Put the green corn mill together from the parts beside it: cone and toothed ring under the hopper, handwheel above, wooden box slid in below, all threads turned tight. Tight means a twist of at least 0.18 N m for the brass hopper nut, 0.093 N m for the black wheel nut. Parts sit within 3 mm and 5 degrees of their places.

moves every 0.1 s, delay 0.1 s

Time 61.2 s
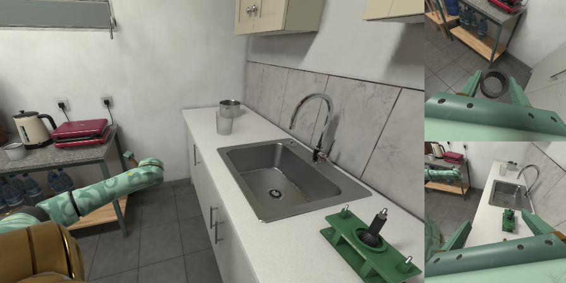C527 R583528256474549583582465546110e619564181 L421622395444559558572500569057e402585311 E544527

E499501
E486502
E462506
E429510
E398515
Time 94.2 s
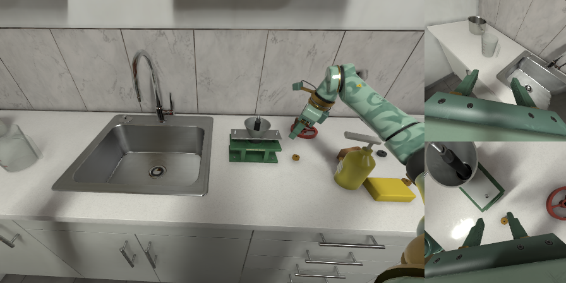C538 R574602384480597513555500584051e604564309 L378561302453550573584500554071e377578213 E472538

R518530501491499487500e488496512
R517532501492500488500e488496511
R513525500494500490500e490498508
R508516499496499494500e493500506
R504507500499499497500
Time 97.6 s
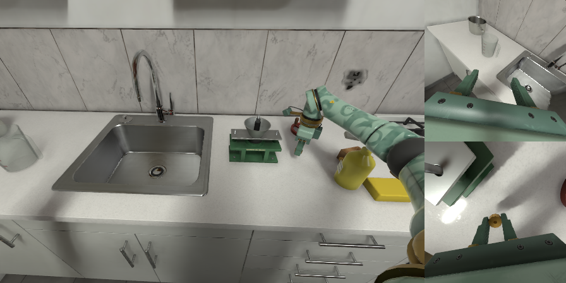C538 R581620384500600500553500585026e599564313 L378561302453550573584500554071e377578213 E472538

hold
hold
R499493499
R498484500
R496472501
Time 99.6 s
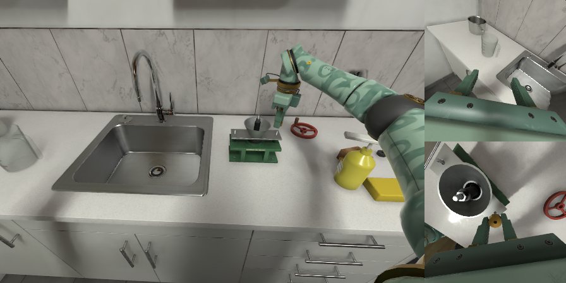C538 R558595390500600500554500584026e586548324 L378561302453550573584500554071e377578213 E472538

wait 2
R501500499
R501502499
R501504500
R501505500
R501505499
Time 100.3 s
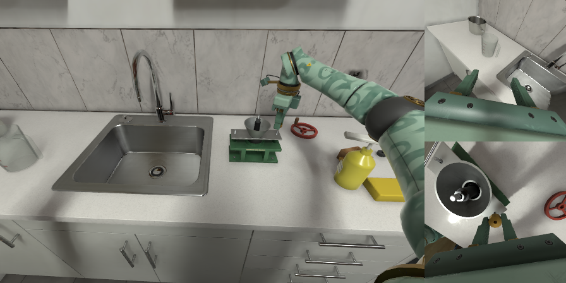C538 R558596390500600500554500584026e586548324 L378561302453550573584500554071e377578213 E472538

R501504499
R501504499
R500504499
R500503499
R501502499
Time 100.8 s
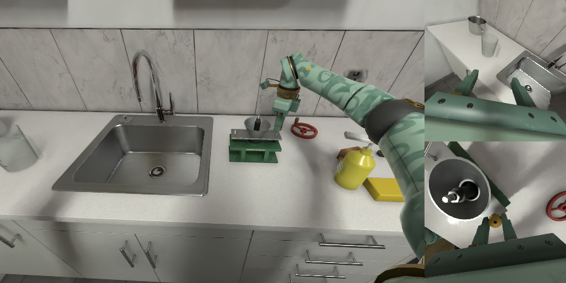C538 R559599390500600500554500584026e587550324 L378561302453550573584500554071e377578213 E472538

R501501500500501501500
R500500500500503501500
R499500500500501500500
R499500500501495499500
hold
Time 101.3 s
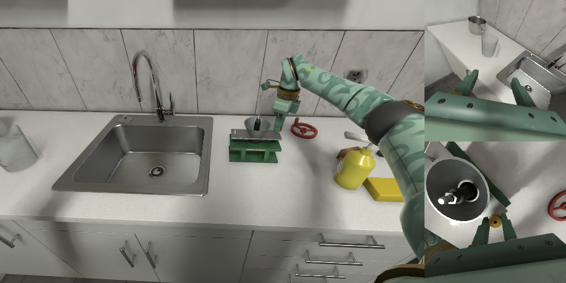C538 R559600390500600500554500584026e587550324 L378561302453550573584500554071e377578213 E472538

R500499499500503500500
R500500499
R500500499500497500500
hold
R501499499500503501500
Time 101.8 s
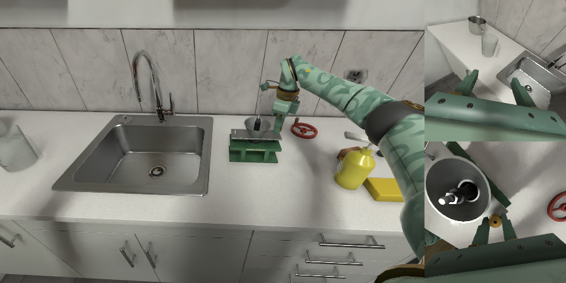C538 R559600390500600500553500585026e587550323 L378561302453550573584500554071e377578212 E472538

R501501500500505500500
R500502500500500500500
R499503500500497500500
R500503500
R500503499
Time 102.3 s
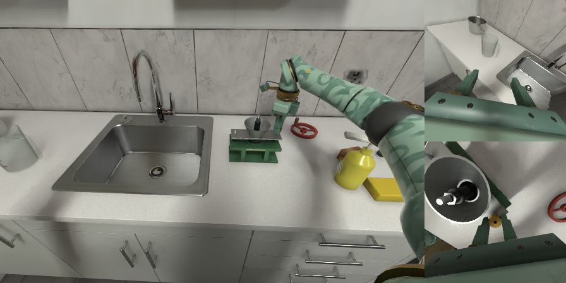C538 R559601390500600500553500585026e587551323 L378561302453550573584500554071e377578213 E472538

R500503499
R501502500
R500501500
hold
hold
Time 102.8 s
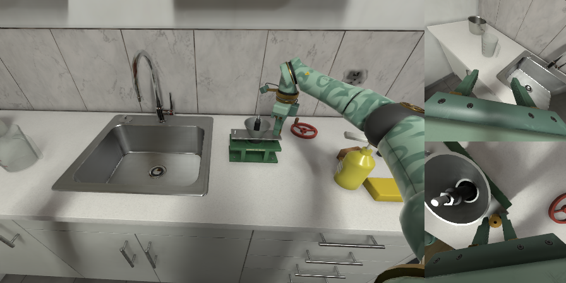C538 R559602390500600500553500585026e587551324 L378561302453550573584500554071e377578213 E472538

R500501500500521500500
R500501500500542500500
R500501500500549501500
R500501500500549501500
R500501500500550500500
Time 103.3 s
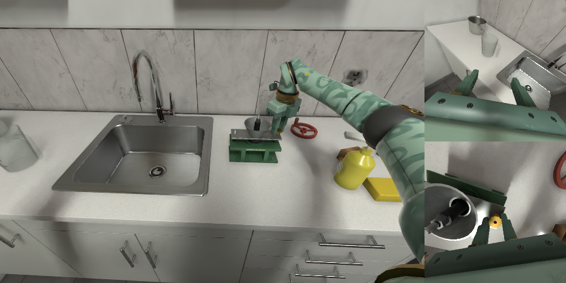C538 R559602390500600500595500532026e587553324 L378561302453550573584500554071e377578213 E472538

R500501500500549500500
R500501500500549501500
R500501500500550501500e500501500
R500501500500550501500
R500501500500550501500
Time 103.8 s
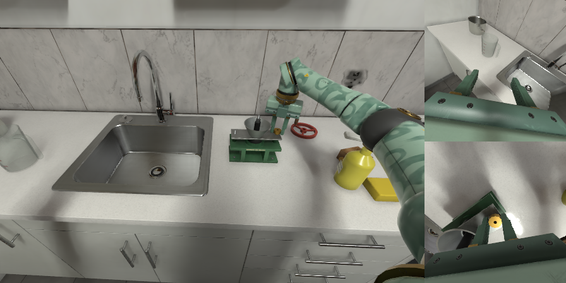C538 R559603390500600500581500442026e586554324 L378561302453550573584500554071e377578213 E472538

R500501500500549501500e501499500
R500501500500550501500
R500501500500550501500
R500501500500549500500e500501499
R500501500500548500500e501497499
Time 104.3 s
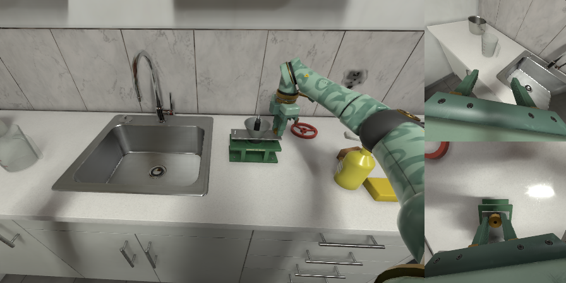C538 R559603390500600500501500400026e586555324 L378561302453550573584500554071e377578213 E472538

R500501500500549501500
R500501500500549501500e500501501
R500501500500546500500
R500501500500528500500
hold
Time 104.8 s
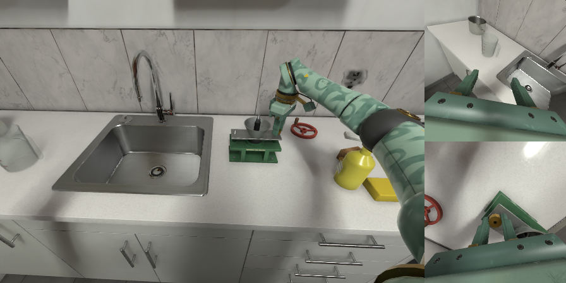C538 R559603390500600500429500430026e586555323 L378561302453550573584500554071e377579213 E472538

hold
R500501500500500500500
hold
R500500500
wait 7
R500499500500500500510
R500500500500500500507
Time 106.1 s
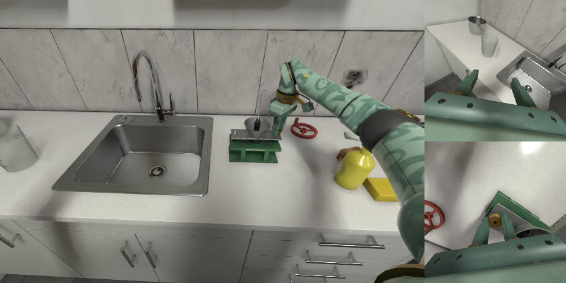C538 R559603390500600500428500431031e586555323 L378561302453550573584500554071e377578213 E472538

hold
R500493499500495500500
R501482499500487500500
R501482500500473500500
R502491500500459500500
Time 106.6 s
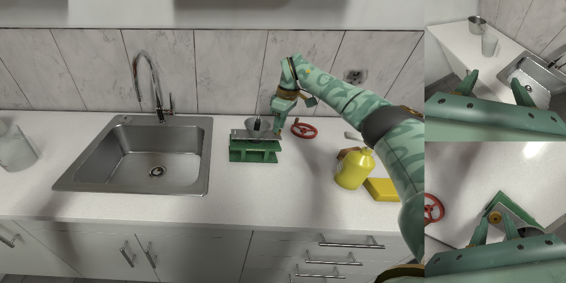C538 R559598390500600500445500417033e586552324 L378561302453550573584500554071e377578213 E472538

R502498499500451500500
R502500499500449500500
R502499500501448500500
R501499500500448500500
R500499500500447500500
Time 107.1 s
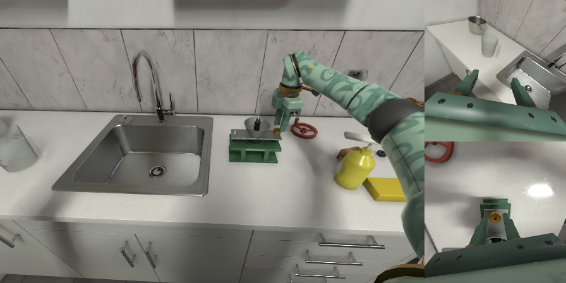C538 R560597390500600500538500407033e588548323 L378561302453550573584500554071e377578213 E472538

R499500499500448500500
R500500499501449500500
R500499500501448500500
R500499500500448499500
R500500499500448499500
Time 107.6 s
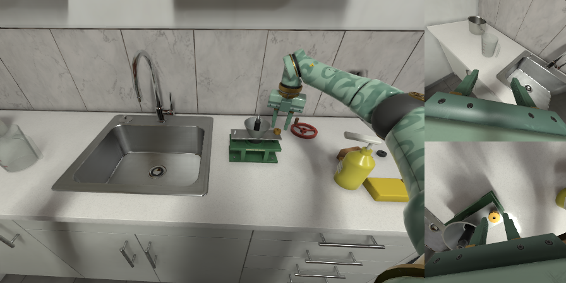C538 R560597390500600500598500481033e588546323 L378561302453550573584500554071e377578213 E472538

R500499500500448500500
R501499500500448500500
R501499499500448500500
R500500499500448500500
R500499500501449500500
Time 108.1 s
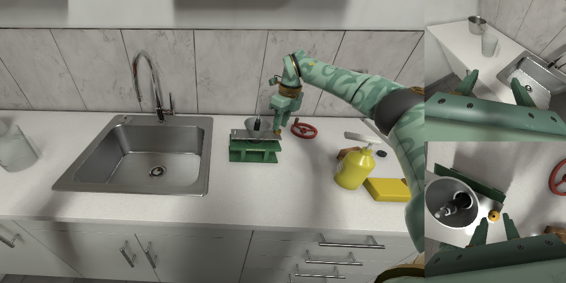C538 R560597390500600500569500572033e588544323 L378561302453550573584500554071e377578213 E472538

R500499500500448500500
R500500499500448500500
R499500500500448500500
R499500500500447500500
R498499499500448500500
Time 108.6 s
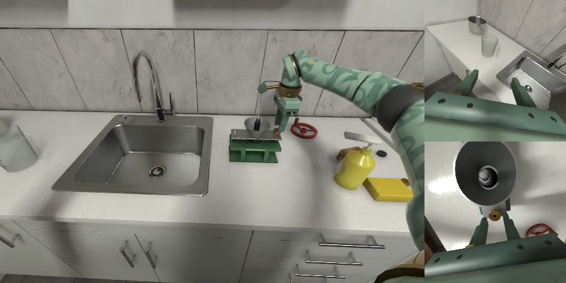C538 R559597390500600500477500597033e588542323 L378561302453550573584500554071e377578212 E472538

R498506499501457500500
R499517499500470500500
R500517500500483500500
hold
R500501499
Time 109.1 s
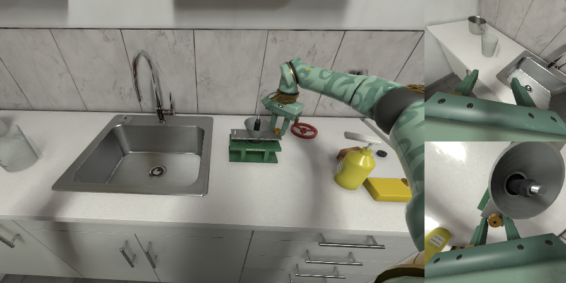C538 R559603390500600500433500575033e588543323 L378561302453550573584500554071e377578212 E472538

hold
R500500500500500500483
hold
hold
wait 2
R500499500500514500500
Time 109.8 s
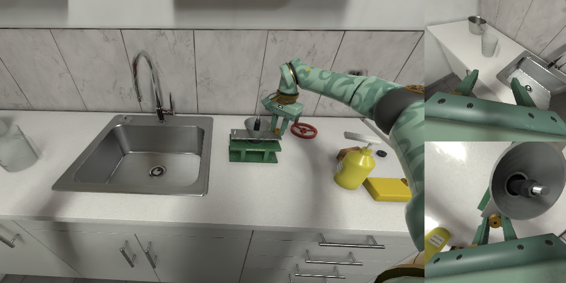C538 R559603390500600500433500575026e588543324 L378561302453550573584500554071e377578213 E472538

R500499500500535500500
R500499500500547500500
R500499500500550500500
R500499500500550500500
R500499500500550500500
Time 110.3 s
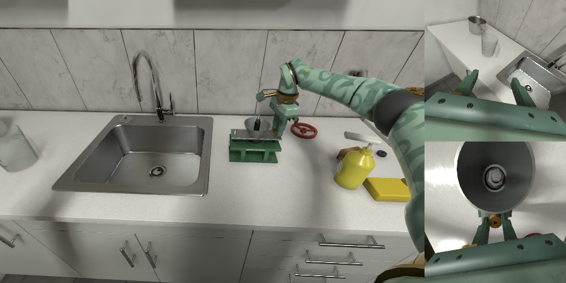C538 R559603390500600500491500600026e588544324 L378561302453550573584500554071e377578213 E472538

R500499500500551501500
R500499500500551501500
R500499500500551501500
R500500500500550501500
R500500500500551501500
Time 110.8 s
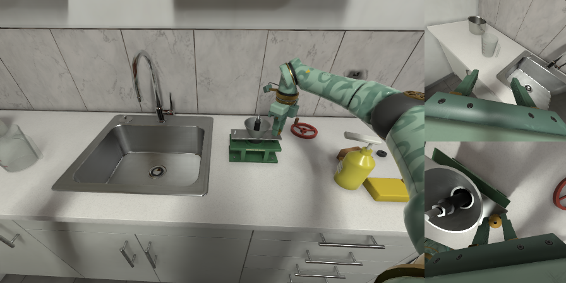C538 R559603390500600500583500556026e588547324 L378561302453550573584500554071e377578213 E472538

R500500500500551501500
R500500499500550501500
R500500499500550501500
R500500499500551501500
R499500500500551501500
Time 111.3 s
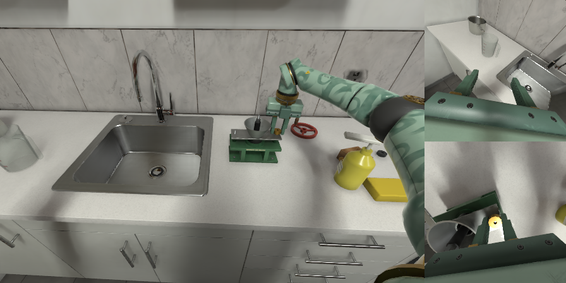C538 R559603390501600500593500463026e588549323 L378561302453550573584500554071e377578212 E472538

R499500500500551501500
R499500500500550501500
R500500500500550501500
R500500500500551501500
R500500500501551501500
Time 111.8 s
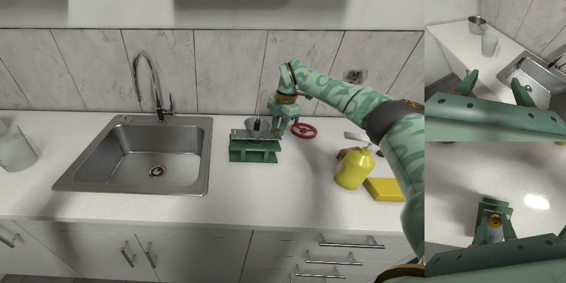C538 R559603390501600500531500405026e587550324 L378561302453550573584500554071e377578213 E472538

R500500500501550501500
R500500500500551501500
R499500500500551501500
R499500500501537501500
R500500500500516500500
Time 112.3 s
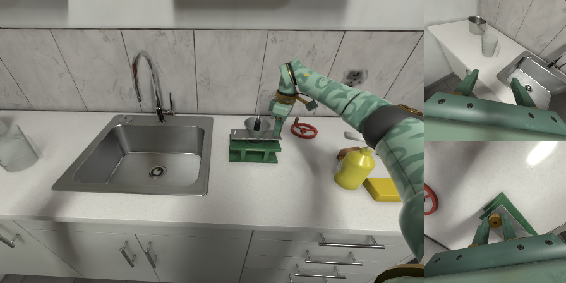C538 R559603390500600500434500425026e587553323 L378561302453550573584500554071e377578213 E472538

R500500500500503500500
hold
R500500500500500500510
R500500500500500500507
hold
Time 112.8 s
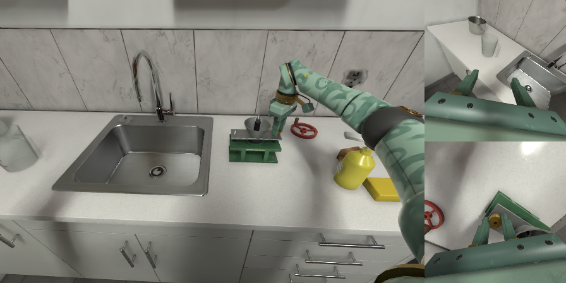C538 R559603390500600500428500430036e586553323 L378561302453550573584500554071e377578213 E472538

R500492499501495500500
R501481499501487500500
R502481499500473500500
R502491499500458500500
R502498500500450500500
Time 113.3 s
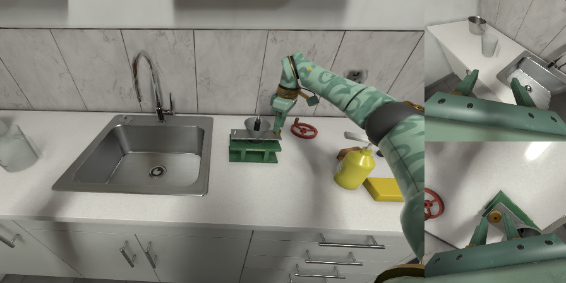C538 R559597390500600500453500412033e588549323 L378561302453550573584500554071e377579213 E472538

R502500500500449500500
R502499500500449499500
R501499499500448499500
R500499499500447500500
R500500500500448500500
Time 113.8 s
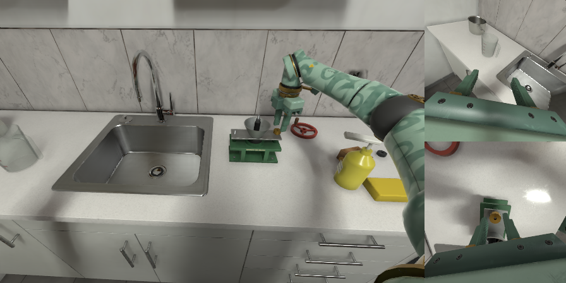C538 R560597390500600500548500412033e588547323 L378561302453550573584500554071e377578213 E472538

R500500500500448500500
R500499499500449500500
R500499500501448500500
R500500500501448500500
R501499499500448500500
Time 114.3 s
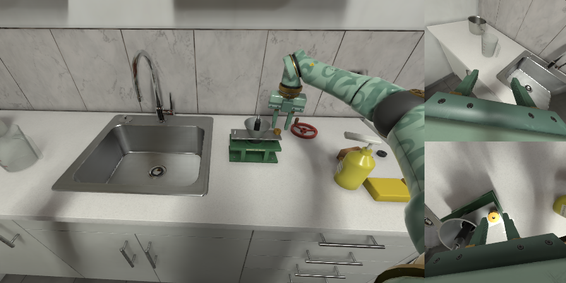C538 R560597390500600500600500492033e588544323 L378561302453550573584500554071e377578213 E472538

R500499499500448499500
R500499500500448500500
R500500500500448500500
R500500500501447500500
R500499499500448500500
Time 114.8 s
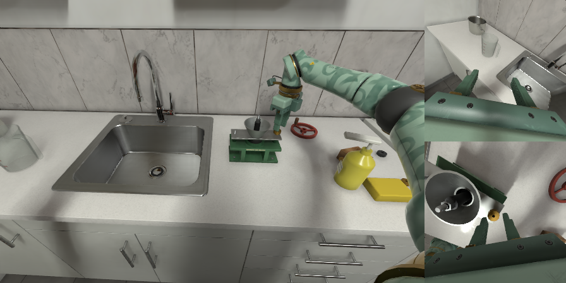C538 R560597390500600500561500580033e589542323 L378561302453550573584500554071e377578212 E472538

R500499499500448500500
R499499500500448500500
R499499500500448499500
R498500499500448500500
R498507499500457500500
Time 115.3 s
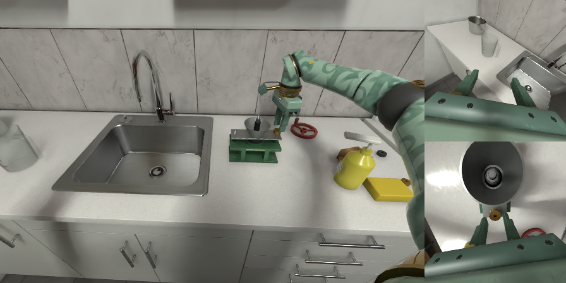C538 R559597390500600500466500594033e588540323 L378561302453550573584500554071e377578212 E472538

R499517500500470500500
R500517500500484500500
R500508500500494500500
hold
hold
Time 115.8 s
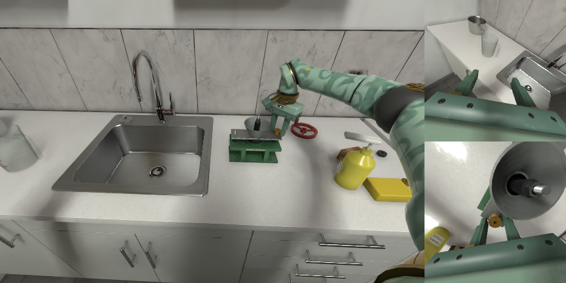C538 R559603390500600500432500574033e587542324 L378561302453550573584500554071e377578212 E472538

R500499499501501500483
hold
R500499499500500500500
hold
hold
R500499500500513500500
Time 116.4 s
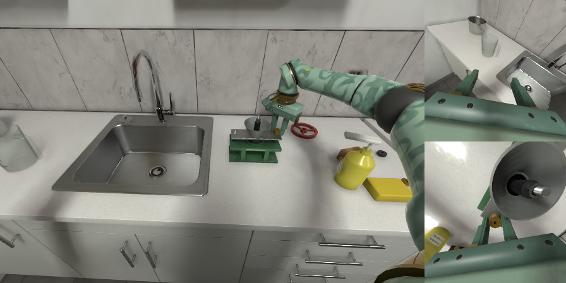C538 R559603390500600500433500574026e588542323 L378561302453550573584500554071e377578212 E472538

R500499500500534500500
R500499500500548501500
R500499499500551501500
R500499499500551500500
R500500499500551501500
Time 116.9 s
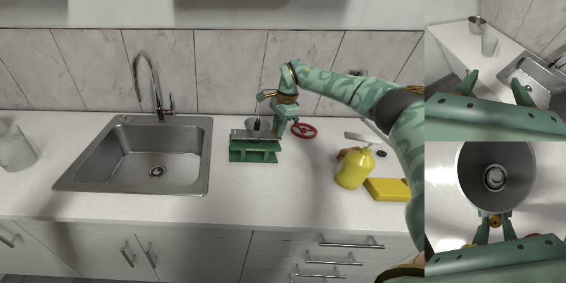C538 R559603390500600500490500599026e588544323 L378561302453550573584500554071e377578212 E472538

R500500499500551501500
R500500499500550500500
R500500499500551500500
R500500499500552501500
R500500499500551501500
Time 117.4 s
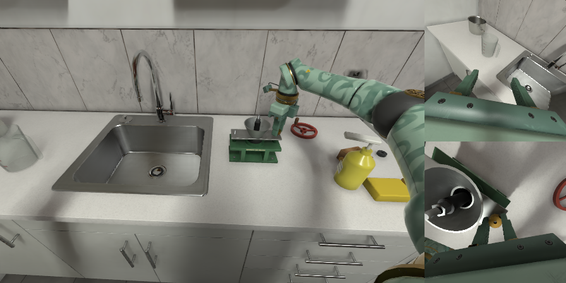C538 R559603390500600500583500556026e588546323 L378561302453550573584500554071e377578212 E472538

R500500499500551501500
R500500499500551501500
R500500499499551501500
R500500499499551501500
R500500499500550501500
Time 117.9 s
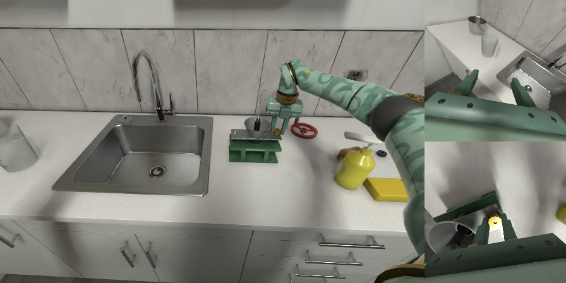C538 R559603390500600500593500463026e588548323 L378561302453550573584500554071e377578212 E472538

R500500499500551501500
R500500499500551501500
R500500499500551501500
R500500499500551501500e500508499
R500500499500551501500
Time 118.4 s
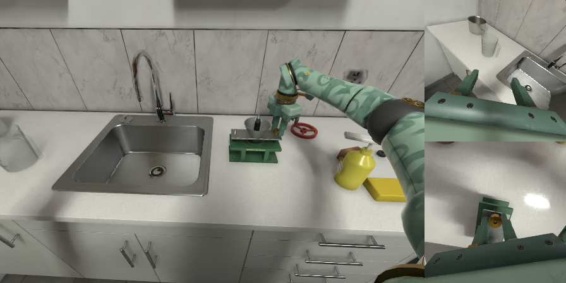C538 R559603390500600500521500402026e587551323 L378561302453550573584500554071e377578212 E472538

R500500499500551501500
R500500500500551500500
R500500500500550500500
R500500500500537501500
R501500499500517501500
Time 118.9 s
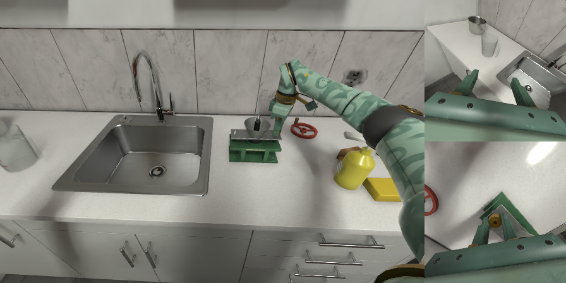C538 R559603390500600500433500426026e587553323 L378561302453550573584500554071e377578213 E472538

hold
R501500499500500500500
R500500500500500500510
R500500500500500500507
hold
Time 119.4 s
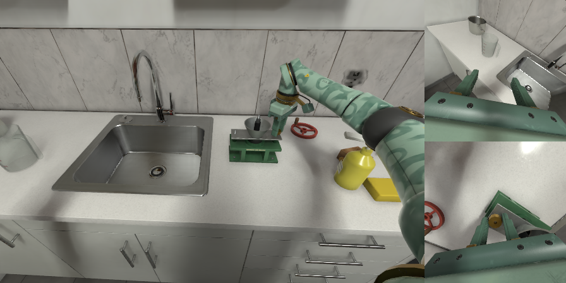C538 R559603390500600500427500431036e587553323 L378561302453550573584500554071e377578213 E472538

R501492499500494500500
R501481499500486500500
R501481499500474500500
R501491499500459500500
R502498500500450500500
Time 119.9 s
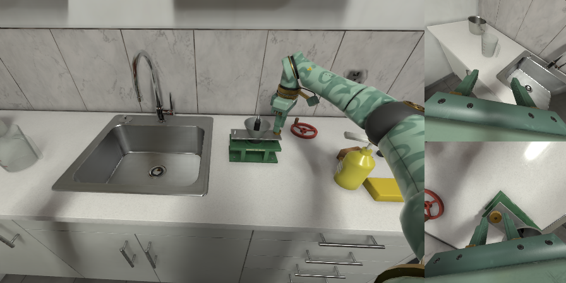C538 R559597390500600500452500412033e588549324 L378561302453550573584500554071e377578213 E472538

R502500500501449500500
R501500500501448500500
R501499499500448499500
R500499499500449499500
R500500500500447500500
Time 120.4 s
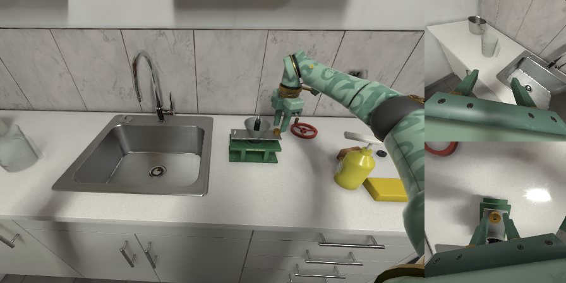C538 R560597390500600500537500407033e588547323 L378561302453550573584500554071e377578213 E472538

R501499500500448500500
R500499499501449500500
R500499500501448500500
R500500500500448500500
R500500500500448500500
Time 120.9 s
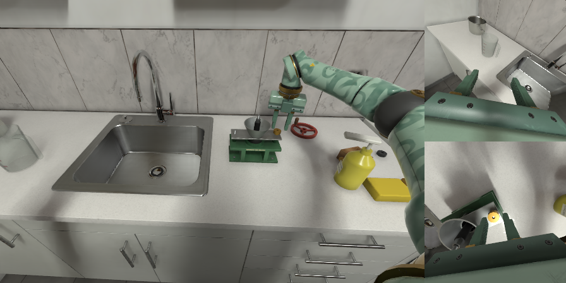C538 R560598390500600500600500491033e588544323 L378561302453550573584500554071e377578213 E472538

R500499499500447499500
R500499499500448499500
R500499499500449500500
R501500500500449500500
R500500500500448500500
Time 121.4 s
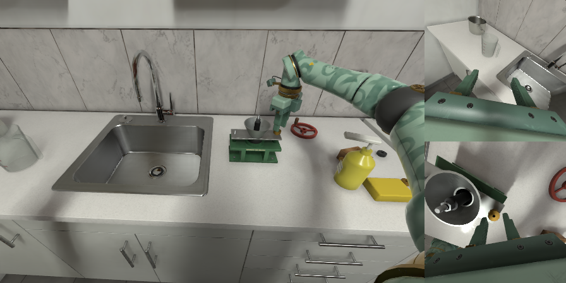C538 R560597390500600500562500579033e588542323 L378561302453550573584500554071e377578213 E472538

R499499500500448500500
R499499499500448500500
R499499499500449500500
R499500500500449500500
R498506500500457500500
